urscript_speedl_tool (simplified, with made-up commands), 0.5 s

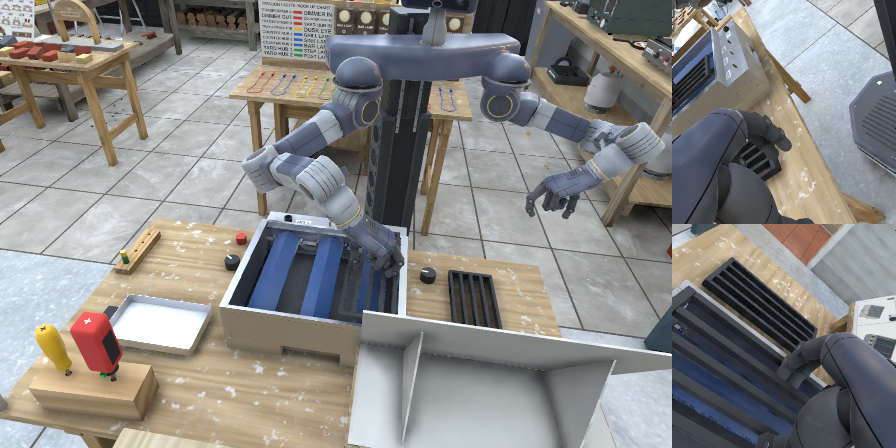R 100 608 650, 0 100 -2, 99 0 -15, 52, tips 15 14 125, 23 81 125, 6 80 125, -10 43 56, -22 42 51. L 551 589 846, 0 100 0, 99 0 -15, 66, tips 15 -6 125, 24 -87 126, 6 -87 125, -10 -40 66, -21 -39 60. Base. Camera 761, 2 61 79, 100 -4 0

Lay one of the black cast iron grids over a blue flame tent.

right: speedl(in_tool([0.005, 0.002, 0.014, 0.00, -0.08, -0.01]), a=5)
right: rq_move(157)
right: set_thumb([0.000, 0.000, 0.000])
right: set_index([0.000, 0.000, 0.000])
right: set_middle([0.000, 0.000, 0.000])
right: set_ring([0.000, 0.000, 0.000])
right: set_little([0.000, 0.000, 0.000])
left: speedl(in_tool([0.000, 0.000, 0.000, 0.00, 0.00, 0.00]), a=5)
left: rq_move(79)
left: set_thumb([0.000, 0.000, 0.000])
left: set_index([0.000, 0.000, 0.000])
left: set_middle([0.000, 0.000, 0.000])
left: set_ring([0.000, 0.000, 0.000])
left: set_little([0.000, 0.000, 0.000])
set_base([0.000, 0.000, 0.000])
